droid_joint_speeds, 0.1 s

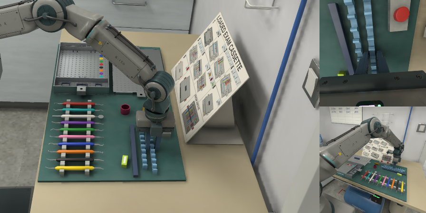R joints 14 60 -16 61 16 61 -118, 683 -242 23, 0 0 -100, 100 -2 0, 18. Torso joints 579. Base. Camera 492 -1229 949, 16 78 -61, 99 -12 10

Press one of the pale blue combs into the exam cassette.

[0.00, 0.00, 0.00, 0.00, 0.00, 0.00, 0.00, 0.84, 0.000, 0.000, 0.000, 0.00]
